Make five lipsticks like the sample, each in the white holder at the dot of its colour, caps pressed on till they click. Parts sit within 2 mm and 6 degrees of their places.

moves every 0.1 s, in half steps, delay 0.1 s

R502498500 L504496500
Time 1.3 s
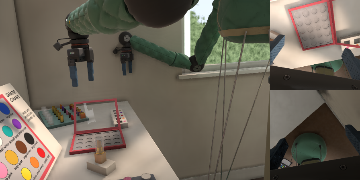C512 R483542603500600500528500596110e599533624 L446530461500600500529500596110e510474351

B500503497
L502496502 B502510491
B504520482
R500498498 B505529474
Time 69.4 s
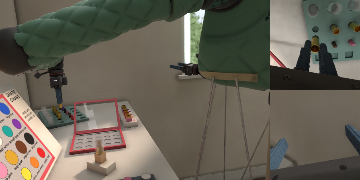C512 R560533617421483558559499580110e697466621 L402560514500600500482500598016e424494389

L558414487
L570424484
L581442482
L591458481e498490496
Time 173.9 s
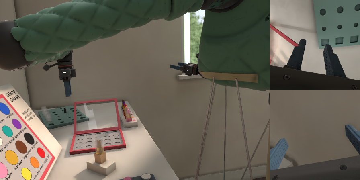C512 R560533617421483558560499580110e697467621 L411553513501600499482501598035e424493388

L408540515
L416550514e498512548
L430554512
L453550506
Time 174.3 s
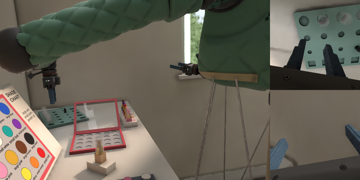C512 R560533617421483558560499580110e697466621 L390563517501600499482501598035e423495396

L478542501
L494520499
L500506498
hold
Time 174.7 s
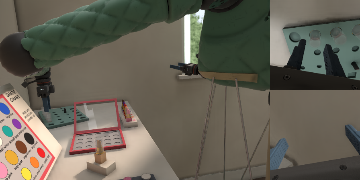C512 R560533617421483558560499580110e697466621 L383572519501600500482501598035e424498400

hold
L502516498
L502534498
L502536498
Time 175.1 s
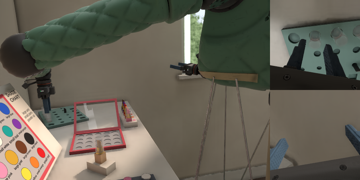C512 R560533617421483558559499580110e697466621 L383575519500600500482500598035e424499400

L500524498
L500510496
L500502496
hold
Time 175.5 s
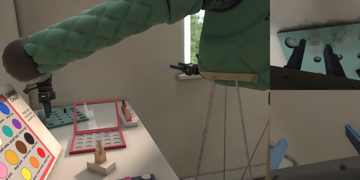C512 R560533617421483558560499580110e697466621 L383580519500600500482500598035e425502401

L500498498500500500482
hold
hold
hold
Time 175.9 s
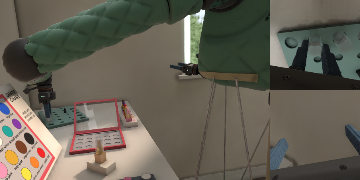C512 R560533617421483558559499580110e697466621 L383580519500600500482501598025e425502401

L500494496
L500484496
L500472498
L500452498e493480507
L500438498e491474505
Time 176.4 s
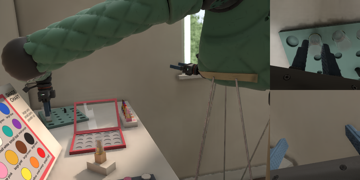C512 R560533617421483558559499580110e697466621 L383577518500600500482500598025e425501400

L500442498e493480505
L502458498
L502476498
hold
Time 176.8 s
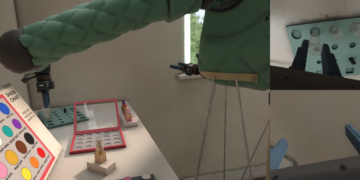C512 R560533616421483558560499580110e697466621 L383565519500600500482500598025e423496399

hold
hold
hold
L522488499
L548478500
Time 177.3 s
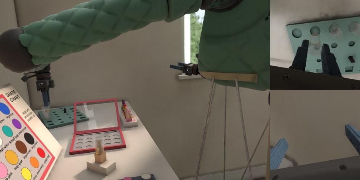C512 R560533617421483558559499580110e697466621 L384565519500600499482501598025e423495399

L574468501
L590460503
L598456504e498494498
L600456504e498492502
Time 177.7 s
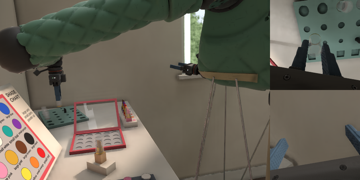C512 R560533616421483558559499580110e697466621 L401558520500600500482500598025e423495395

L602456504e497494506
L602458504
L602460502
L601460500
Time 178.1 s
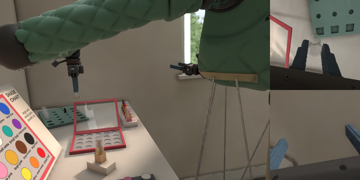C512 R560533617421483558560499580110e697467621 L423548521500600500482500598025e423493394

L603462498
L603466496e497500522
L606470493
L606474487
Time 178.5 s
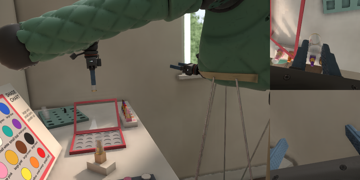C512 R560533617421483558559499580110e697467621 L446541521500600500482500598025e423493397

L607484479
L604496472
L599518466e507524509
L587538462e510530503
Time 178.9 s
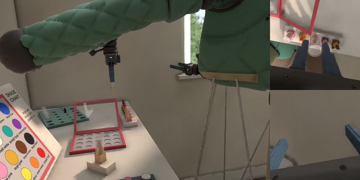C512 R560533617421483558559499580110e697467621 L469539516500600500482500598025e423496399

L570560468e514540500
L547574479e516546498
L524566487e514536498
L509550493
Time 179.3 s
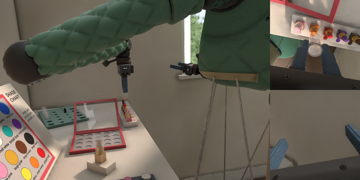C512 R560533616421483558559499580110e698467621 L483553511500600499482501598025e426504399

L500524496
hold
L500496498
hold
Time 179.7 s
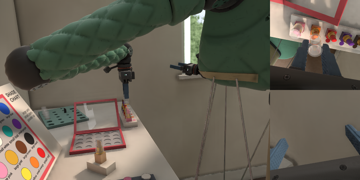C512 R560533617421483558560499580110e698467621 L483558510500600499482501598025e427507398

L500500498
L500512498
L500526498
L500536498
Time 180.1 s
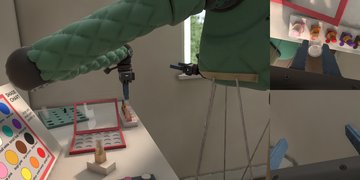C512 R560533617421483558559499580110e698467621 L483560511500600499482501598025e428508398

L500538498
L500530498
L500520498
L500516498
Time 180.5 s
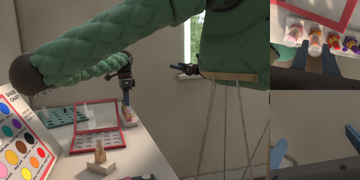C512 R560533617421483558559499580110e698467621 L483568511500600499482501598025e429511397

L500514496
L500514496
L500512498
hold
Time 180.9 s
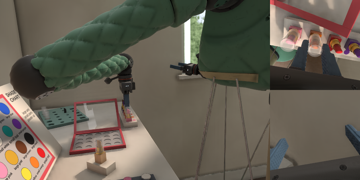C512 R560533616421483558559499580110e698467621 L483571511500600500482500598025e430513396

hold
hold
L500498498e497494506
L500490496
